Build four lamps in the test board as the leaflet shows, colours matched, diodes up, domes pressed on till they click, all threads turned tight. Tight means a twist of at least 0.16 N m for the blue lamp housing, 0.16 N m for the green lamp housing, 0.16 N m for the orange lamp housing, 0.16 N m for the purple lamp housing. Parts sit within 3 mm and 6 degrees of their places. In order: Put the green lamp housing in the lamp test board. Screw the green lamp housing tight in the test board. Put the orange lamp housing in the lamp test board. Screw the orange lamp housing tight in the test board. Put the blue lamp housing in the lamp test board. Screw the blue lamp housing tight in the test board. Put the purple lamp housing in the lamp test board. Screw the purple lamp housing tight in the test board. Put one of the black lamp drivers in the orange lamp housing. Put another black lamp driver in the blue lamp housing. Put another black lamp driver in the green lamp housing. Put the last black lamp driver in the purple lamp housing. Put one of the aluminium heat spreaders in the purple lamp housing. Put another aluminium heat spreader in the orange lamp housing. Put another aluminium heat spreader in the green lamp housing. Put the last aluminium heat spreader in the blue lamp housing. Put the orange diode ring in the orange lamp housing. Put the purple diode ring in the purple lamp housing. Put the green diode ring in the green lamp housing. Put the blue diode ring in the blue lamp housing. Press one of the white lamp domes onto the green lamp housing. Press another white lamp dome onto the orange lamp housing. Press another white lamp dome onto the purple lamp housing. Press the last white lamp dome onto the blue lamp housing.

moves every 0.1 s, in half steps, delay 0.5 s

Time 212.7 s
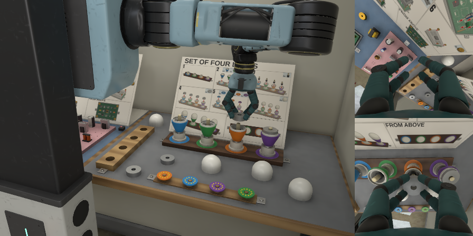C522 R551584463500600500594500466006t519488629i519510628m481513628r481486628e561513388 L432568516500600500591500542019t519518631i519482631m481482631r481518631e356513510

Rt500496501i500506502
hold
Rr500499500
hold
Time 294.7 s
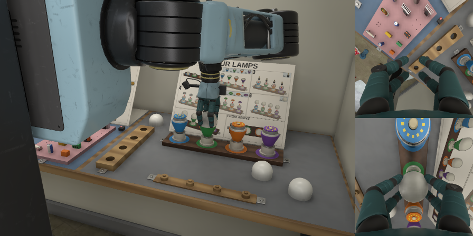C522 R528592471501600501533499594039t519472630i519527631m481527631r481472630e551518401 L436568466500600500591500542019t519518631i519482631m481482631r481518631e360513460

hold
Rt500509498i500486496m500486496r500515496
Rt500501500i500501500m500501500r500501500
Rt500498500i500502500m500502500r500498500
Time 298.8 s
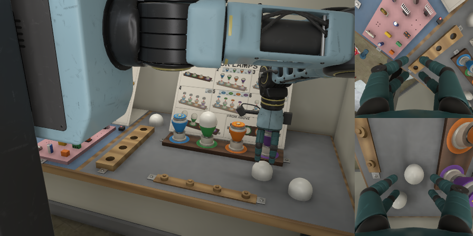C522 R564599428500600500533500594063t518461630i519540631m481540631r481460631e567515357 L436568466500600500591500542019t519518631i519482631m481482631r481518631e360513460

hold
R498516498
R498536498
R498554498
R500560500
R498558498502500500500
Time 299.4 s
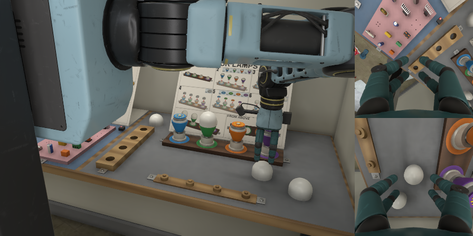C522 R564599428500600500533500594063t518461630i519540631m481540631r481460631e567515357 L436568466500600500591500542019t519518631i519482631m481482631r481518631e360513460

R498550498
R498532498
hold
hold
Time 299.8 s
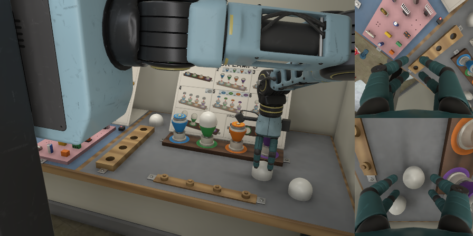C522 R564607429500600499533500594063t518461630i519540631m481540631r481460631e567517360 L436568466500600500591500542019t519518631i519482631m481482631r481518631e360513460

Rt500507500i500494500m500494500r500506500
Rt500513500i500488500m500488500r500512500
Ri500488500m500488500r500512500
Rt500501500i500498500m500498500r500502500
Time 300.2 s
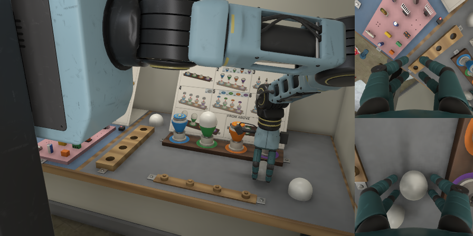C522 R564614428500600500533500594063t518461630i519540631m481540631r481460631e566520362 L436568466500600500591500542019t519518631i519482631m481482631r481518631e360513460

Rt500505499i500491498m500491498r500509498
Rt500513497i500480495m500480495r500519495
Rt500520494i500470490m500470490r500529490
Rr500527491
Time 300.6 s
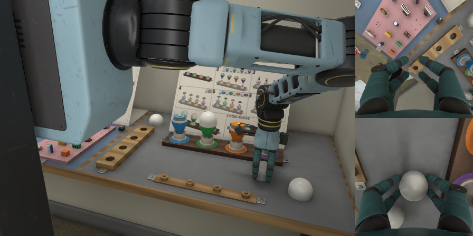C522 R564614428500600500533500594045t518470631i519532631m481532631r481469631e566520362 L436568466500600500591500542019t519518631i519482631m481482631r481518631e360513460

Rt500517495
Ri500474491m500474491
hold
hold
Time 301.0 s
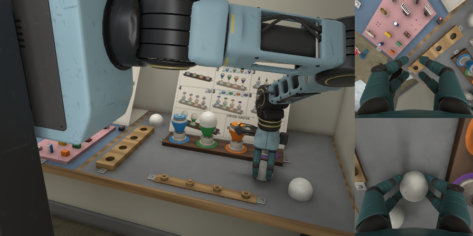C522 R564614428500600500533500594039t519473630i519528630m481528630r481473630e566520362 L436568466500600500591500542019t519518631i519482631m481482631r481518631e360513460

R498472498
R498442498
R498404498
R496382504
R487378527
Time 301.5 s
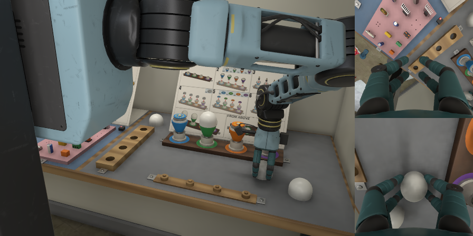C522 R564614428500600500533500594037t519474629i519527630m481527630r481473630e566520362 L436568466500600500591500542019t519518631i519482631m481482631r481518631e360513460

R478392554
R466420587
R457446612
R450464623e478486626
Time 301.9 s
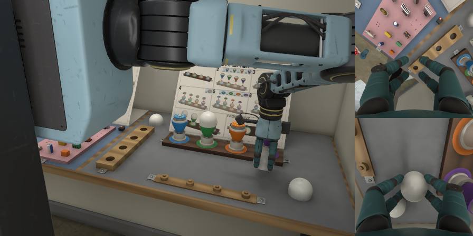C522 R564597429500600501534499594037t519474629i519527630m481527630r481473630e567516357 L436568466500600500591500542019t519518631i519482631m481482631r481518631e360513460

R450472623e466490625 Le500498500
R458488602
R468504575
R481510542
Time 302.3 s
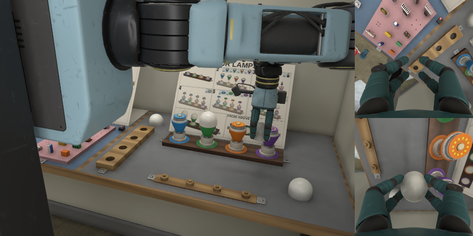C522 R559585441500600500534500594037t519474629i519527630m481527630r481473630e566514367 L436568466500600500591500542019t519518631i519482631m481482631r481518631e360513460

hold
hold
R498500498
hold
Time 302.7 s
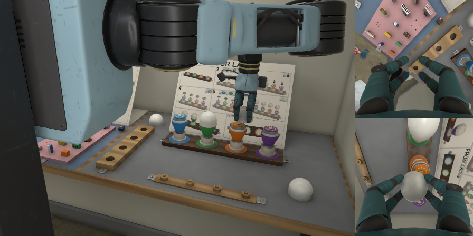C522 R552583460500600499534501594037t519474629i519527630m481527630r481473630e561513385 L436568467500600500591500542019t519518631i519482631m481482631r481518631e360512460

hold
hold
hold
R500500496
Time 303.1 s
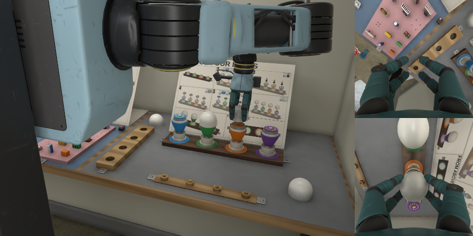C522 R551584463500600500533500594039t519473630i519528630m481528631r481473630e560513388 L436568466500600500591500542019t519518631i519482631m481482631r481518631e360512460

hold
hold
R500498498
hold
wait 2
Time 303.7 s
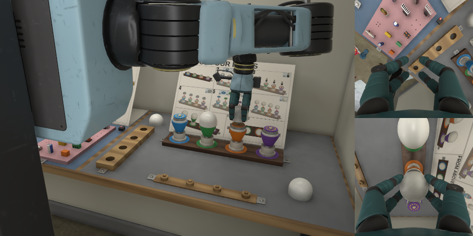C522 R551584462500600500533500594039t519473630i519528630m481528631r481472630e560513387 L436568466500600500591500542019t519518631i519482631m481482631r481518631e360512460

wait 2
R498510500
R496520500
R496530498
R496532498
R498532498
R498530498500500500500
R498526498
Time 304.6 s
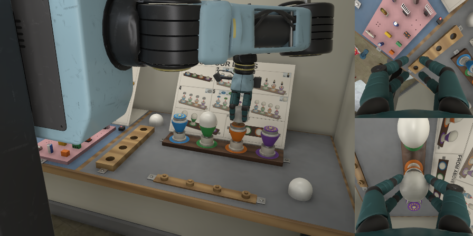C522 R551585463500600500534500594039t519473630i519528630m481528631r481472630e560514388 L436568466500600500591500542019t519518631i519482631m481482631r481518631e360512460

R498520498
R498518498
R500522498
hold
